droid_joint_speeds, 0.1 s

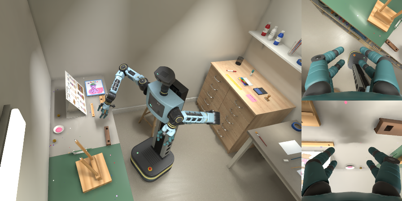R joints 68 90 -91 127 51 -56 -24, 438 -369 119, 46 -9 -89, 26 96 4, 78, tips 19 -47 131, 19 47 131, -19 46 131, -19 -47 131. L joints 32 131 4 119 -45 87 -51, 340 336 476, 31 0 -95, 26 -96 9, 36, tips 19 26 131, 19 -26 131, -19 -26 131, -19 26 131. Torso joints 715. Base. Camera 974 801 1589, -50 -51 -70, -78 61 12

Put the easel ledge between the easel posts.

[-0.05, 0.31, 0.02, -0.14, 0.50, 0.11, 0.52, 0.30, 0.000, 0.000, 0.000, 0.000, 0.000, 0.000, 0.000, 0.000, 0.000, 0.000, 0.000, 0.000, 0.00, 0.00, 0.00, 0.00, 0.00, 0.00, 0.00, 0.68, 0.000, 0.000, 0.000, 0.000, 0.000, 0.000, 0.000, 0.000, 0.000, 0.000, 0.000, 0.000, 0.000, 0.000, 0.000, 0.00]
